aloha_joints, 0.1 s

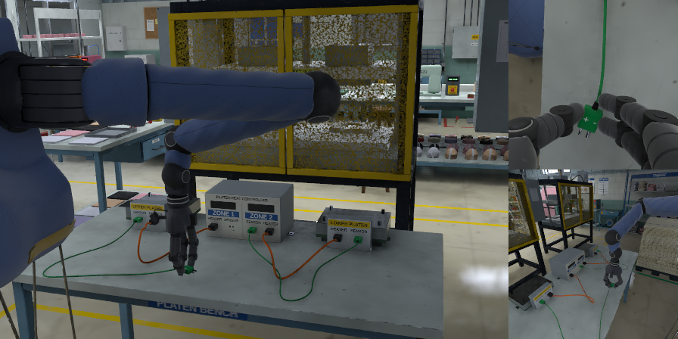R joints 85 52 -112 131 -73 -20 163, 506 -267 54, 1 -2 -100, 100 7 1, 16, tips 0 -23 178, 15 15 180, -15 17 176. Torso joints 836. Base. Camera -834 -929 700, 92 30 -24, 31 -95 -3
[1.490, 0.910, -1.957, 2.286, -1.274, -0.352, 2.842, 0.10, 0.000, -0.023, 0.178, 0.015, 0.015, 0.180, -0.015, 0.017, 0.176, 0.836, 0.000, 0.000, 0.000]

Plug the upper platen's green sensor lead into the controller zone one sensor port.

[1.523, 0.901, -1.949, 2.244, -1.281, -0.297, 2.601, 0.01, 0.000, -0.011, 0.175, 0.015, 0.008, 0.179, -0.015, 0.001, 0.170, 0.838, 0.000, 0.000, 0.000]
